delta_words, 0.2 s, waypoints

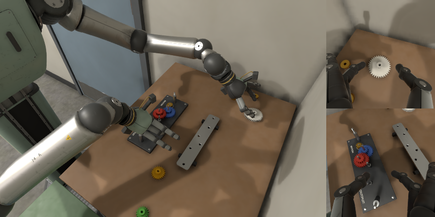R -54 598 456, 48 79 39, 62 1 -78, 49, tips 0 -34 145, 23 103 129, 0 33 147, -23 103 129. L 320 622 552, 68 69 -26, -36 0 -93, 70, tips 0 45 145, 23 -101 131, 0 -43 146, -23 -103 129. Base. Camera 1527, -4 75 66, 100 5 0

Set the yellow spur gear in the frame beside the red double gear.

R left 3 near 49 tipaway 1 cw 6 tipright 2 close 1t500500500i500499500m500500500r500500500 L right 0 open 1t500500500i500498498m500500500r500500500 B500500500
